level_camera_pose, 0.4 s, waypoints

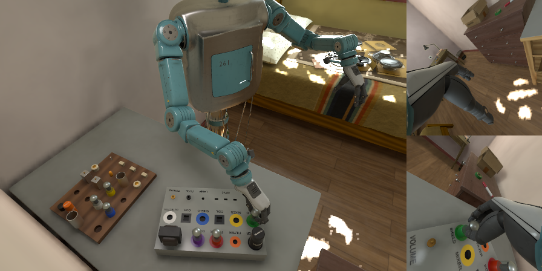R 148 708 365, 2 100 -3, 60 -4 -80, 18, tips 14 31 123, 24 63 125, 5 65 124. L 613 611 854, 0 100 0, -47 0 88, 96, tips 15 12 123, 21 -106 124, 4 -106 125. Base. Camera 816, -2 70 72, 100 3 0
R537677341502600497560496420018t500500500i500500500m500500500 L653653463500600500453500588096t500500500i500500500m500500500 B500500500

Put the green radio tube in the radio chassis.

R537677341500600500560499420021t500499500i500502500m500501500
